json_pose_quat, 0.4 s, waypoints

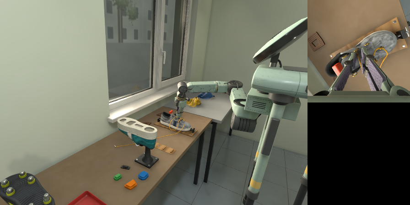R 700 -207 878, 13 -18 -97, -86 47 -21, 13. Base. Camera 157 1003 1439, 51 -79 -33, -83 -55 3
{"arm": {"position": [0.700, -0.207, 0.878], "rotation": [0.012, -0.503, 0.857, -0.114], "gripper": 0.013}, "base": [0.000, 0.000, 0.000]}

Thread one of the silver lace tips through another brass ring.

{"arm": {"position": [0.699, -0.208, 0.895], "rotation": [0.081, -0.586, 0.805, -0.055]}}
